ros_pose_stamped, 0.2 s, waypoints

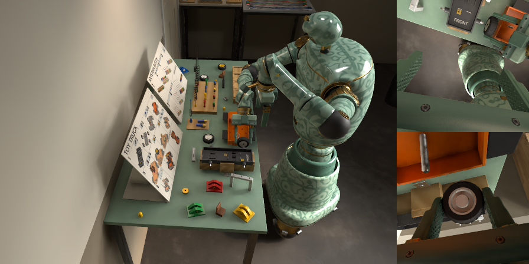R 459 193 61, 6 71 -70, -100 9 1, 55. L 421 277 285, 0 0 -100, 0 -100 0, 110. Base. Camera 684 1204 1017, -1 -75 -66, -100 2 0
right_pose: {position: {x: 0.4592, y: 0.1932, z: 0.0606}, orientation: {x: -0.621, y: 0.681, z: 0.264, w: 0.284}}
right_gripper: {position: 0.0546}
left_pose: {position: {x: 0.4215, y: 0.2770, z: 0.2854}, orientation: {x: 1.000, y: 0.001, z: 0.000, w: 0.000}}
left_gripper: {position: 0.1100}
base: {forward: 0.0000, left: 0.0000, turn_left: 0.000}

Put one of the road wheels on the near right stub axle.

right_pose: {position: {x: 0.4597, y: 0.1954, z: 0.0601}, orientation: {x: -0.621, y: 0.681, z: 0.264, w: 0.284}}
right_gripper: {position: 0.0446}
left_pose: {position: {x: 0.4216, y: 0.2766, z: 0.2854}, orientation: {x: 1.000, y: 0.001, z: 0.000, w: 0.000}}
